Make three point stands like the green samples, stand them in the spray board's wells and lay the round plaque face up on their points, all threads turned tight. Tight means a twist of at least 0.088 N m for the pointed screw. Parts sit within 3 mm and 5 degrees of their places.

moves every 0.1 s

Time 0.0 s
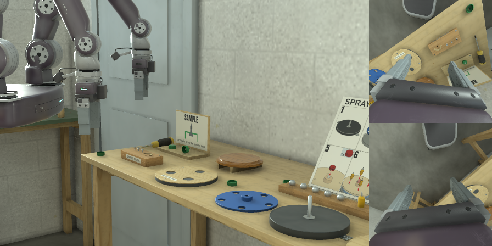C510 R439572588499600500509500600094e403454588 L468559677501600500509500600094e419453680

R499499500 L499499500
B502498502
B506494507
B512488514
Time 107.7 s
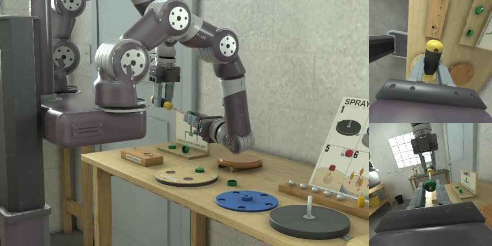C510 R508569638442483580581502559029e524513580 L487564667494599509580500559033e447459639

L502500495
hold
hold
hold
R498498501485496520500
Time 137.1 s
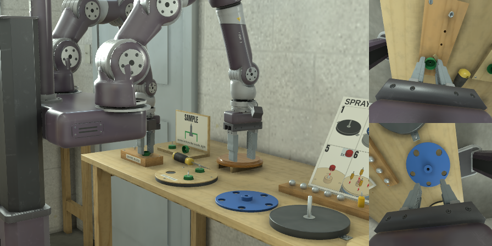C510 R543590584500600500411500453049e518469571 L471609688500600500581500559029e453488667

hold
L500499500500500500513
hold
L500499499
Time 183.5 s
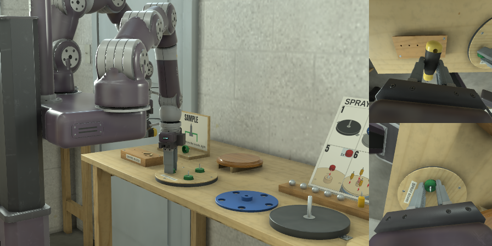C510 R493616645500600500529500596029e485495616 L468593687500600501541500409032e443478658

hold
R500499499
hold
R500499499500500500519
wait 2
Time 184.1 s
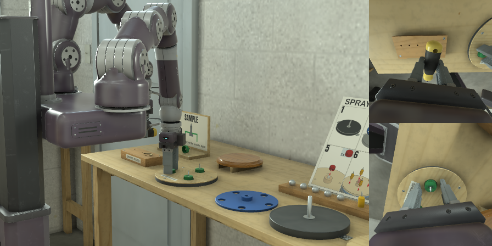C510 R493616645500600500529500596048e485495616 L468593687500600501541500409032e443478658

hold
R500498499
R500490499
R499479498
R499465498 L500498498500499500500
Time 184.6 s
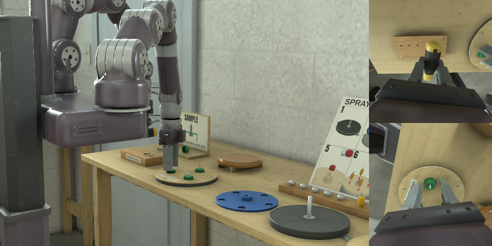C510 R493612645500600500529500596048e485491615 L468593688500600500541500409032e443478658

R500455498
R500455498 L500499498500500500500
R500461498
R500476499 L500499499
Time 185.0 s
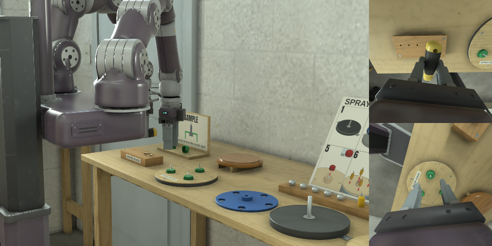C510 R493594645500600500529500596048e483478608 L468593687500600500542500409032e443478658

hold
hold
hold
R504499493500494500500
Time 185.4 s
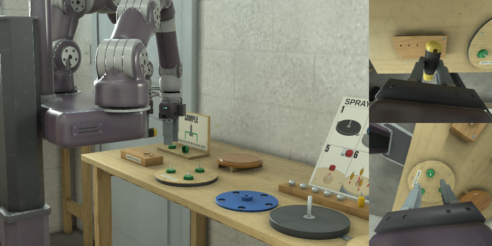C510 R493592645500600500529500596048e483477607 L468593687500600500542500409032e443478658

R510499485500485500500
R519499474500474500500
R527498466500464500500
R534498458500456500500
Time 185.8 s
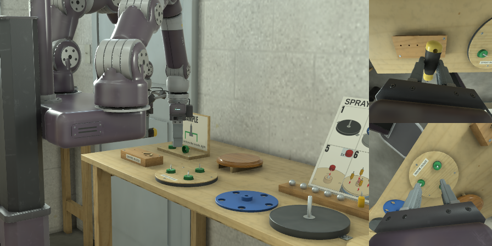C510 R500592636500600500494500600048e488474603 L468593687500600500542500409032e443478658

R537498454500451500500
R538498452499448499500
R538498452499448499500
R538499452499449499500
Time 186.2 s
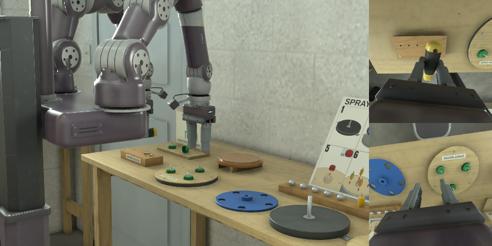C510 R516591617500600501429499570048e500470593 L468593687500600500542500409032e443478658

R538499451499449499500
R538498452499448499500
R538498452499449499500
R535498456499453499500
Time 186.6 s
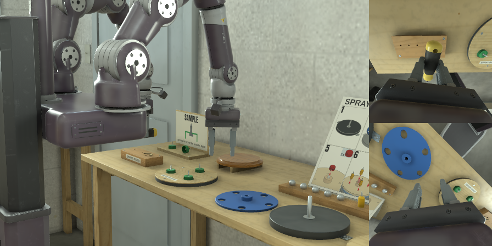C510 R532591597499600501400499502048e512468580 L468593687500600500542500409032e443478658

R531498461499458499500
R523499471499469499500
R515499480499480499500
R507499490499490499500
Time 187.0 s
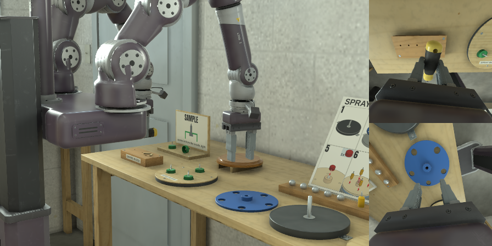C510 R542591585499600500410500456048e518469571 L468593687500600500542500409032e443478658

hold
hold
hold
hold
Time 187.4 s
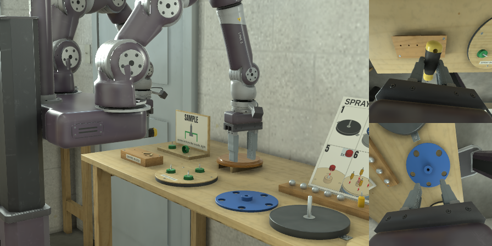C510 R543591584500600500411500454048e518469571 L468593687500600500542500409032e443478658

B501501500
B508505500
B521512500
B534520501
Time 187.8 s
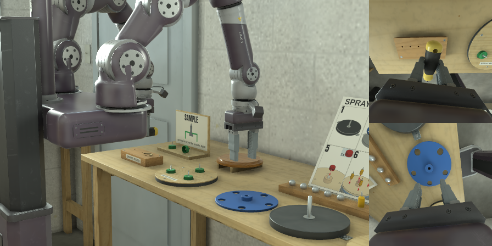C510 R544590587500600500411500454048e520469575 L469592690500600501542501409032e445478662

B543525501
B546527501
B540524501
B530518501
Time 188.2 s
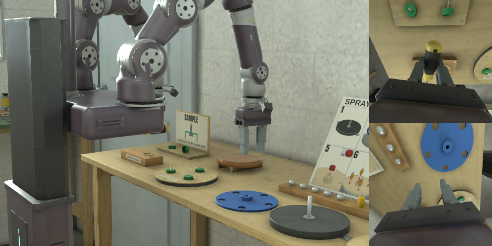C510 R554591609500600499412499453048e528469594 L478594712500600500542500409032e453478682

B516509500
hold
hold
hold
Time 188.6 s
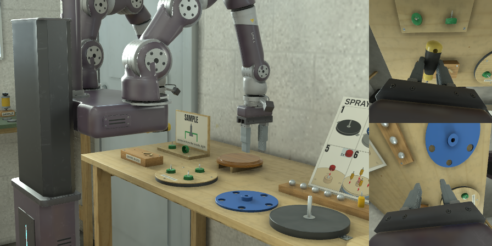C510 R555590611500600500411500453048e530468598 L479593714500600501542500409032e455477685

hold
hold
hold
hold
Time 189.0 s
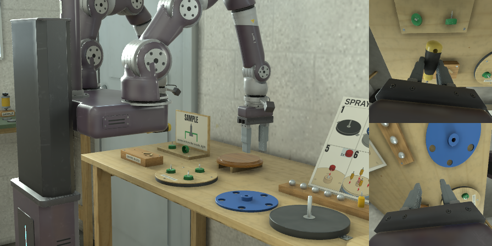C510 R555591612500600499412500453048e530469599 L480593715500600500542500409032e455478686

hold
hold
hold
L500490500500499500500
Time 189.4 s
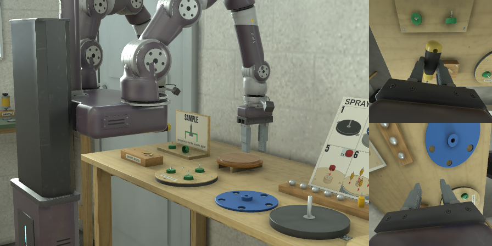C510 R555591612500600500412500453048e530469598 L479593715500600500542500409032e455478686

L500479500500498500500
L499466502500497500500
L499458506500496500500
L498460518499495500500
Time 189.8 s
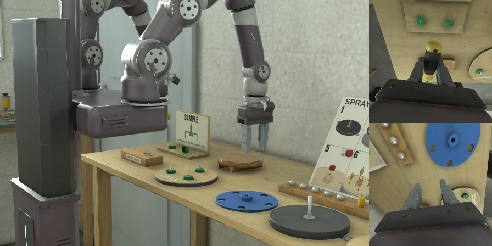C510 R555591612500600500412500453048e530469598 L479581716501600501546500411032e451470681

L499468533499495501500
L498482549499495501500
L498494559500495500500
L497499564501494499500
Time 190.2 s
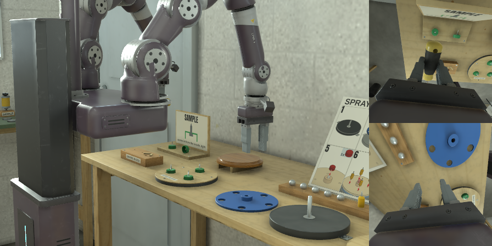C510 R555591612500600500412500453048e530469599 L479572735500600499553499415032e450472690

L497503562503494499500
L497511553504495499500
L498523542504497499500
L498539526502498500500
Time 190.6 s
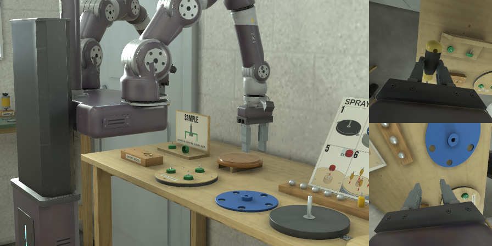C510 R555591612500600500412500453048e530469598 L478577758501600501559500419032e451484704

L499552512499499501500
L500558502
L501557499500500500500
L503550497
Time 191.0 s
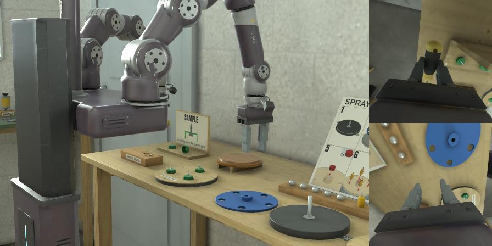C510 R555591612500600500412500453048e530469598 L478600761500600499559500419032e454502712

L505542497
L505531497
L503522497
L502512497
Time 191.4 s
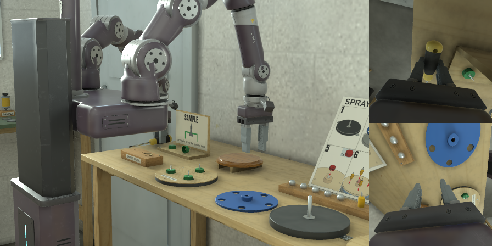C510 R555591612500600500412500453048e530469598 L480615761500600500559500419032e456513713

L501506498
hold
L500500499
hold
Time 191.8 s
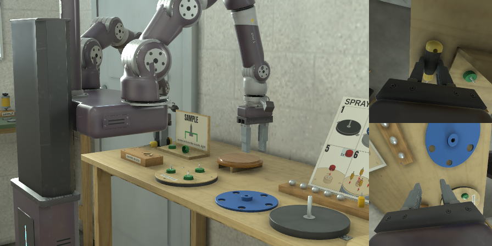C510 R555591612500600500412500453048e530469598 L481616761500600500559500419032e456514714

hold
R500499499500500500532 L500501499500500500540
L500501499500500500540
L499500499500500500537
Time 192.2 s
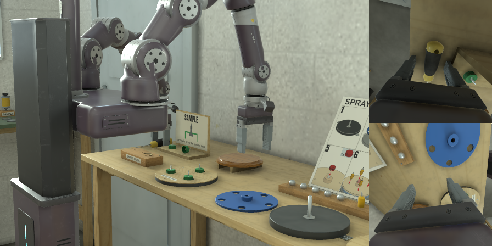C510 R555591612500600499412500453080e530469598 L481617761500600500559500419073e457515714

hold
hold
hold
R500501503500499500500 L500496499
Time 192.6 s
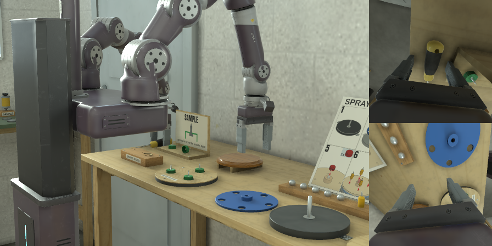C510 R555591612500600500412500453080e530469598 L481617761500600500559500419080e456515714

R502503509500498500500 L500492499
R506506520500496500500 L500484499
R509510531500493500500 L499475499
R512513540501491500500 L497468500
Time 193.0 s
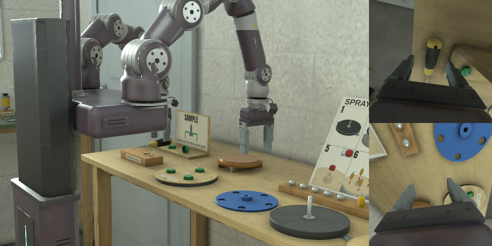C510 R558594622500600499415499447080e531473604 L480609761500600500559500419080e456509713

R514515547501489500500 L495463500
R514516550501489500500 L495459500500505500500
R514516551501489500500 L495454500500514500500
R514516548501489499500 L497449499501527500500
